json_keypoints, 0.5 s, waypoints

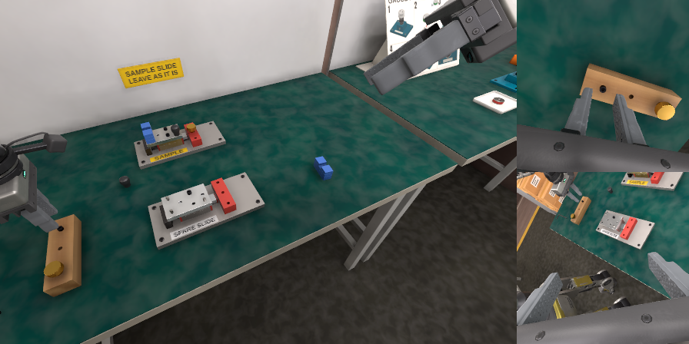R 387 -179 1152, 6 74 -67, 84 -40 -36, 110. L 410 360 892, 0 0 -100, -89 -45 0, 28. Base. Camera 120 -8 1285, 68 -7 -73, -10 -100 0
{"right": {"points": [379.6, -267.7, 1232.6, 331.7, -153.2, 1175.8, 441.4, -204.6, 1128.5]}, "left": {"points": [409.8, 360.6, 1012.1, 388.4, 349.7, 892.1, 431.0, 370.9, 892.1]}, "base": [0.0, 0.0, 0.000]}

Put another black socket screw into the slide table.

{"left": {"points": [409.9, 359.4, 982.7, 388.6, 349.7, 862.7, 431.3, 370.6, 862.8]}, "base": [-0.2, 0.0, 0.000]}
